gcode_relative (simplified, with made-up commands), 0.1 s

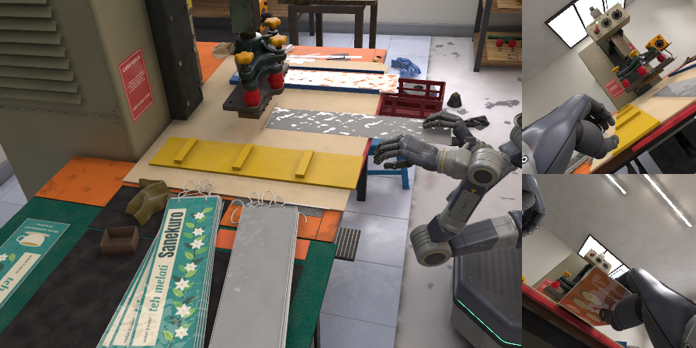R 406 0 763, 100 -1 0, 0 4 100, 14, tips 15 32 125, 21 61 126, 4 61 126, -12 61 121, -28 64 109. L 502 276 832, 75 -13 -64, -64 10 -76, 17, tips 15 -31 124, 21 -63 125, 4 -63 125, -12 -64 122, -27 -65 109. Base. Camera 422 1336 1580, 29 -75 -59, -95 -30 -9

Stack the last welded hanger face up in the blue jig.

T1 G91 G1 X0.4 Y0.3 Z-0.5 A0.0 B0.0 C0.0 S13.6
T2 G91 G1 X0.0 Y0.0 Z0.0 A0.0 B0.0 C0.0 S16.8
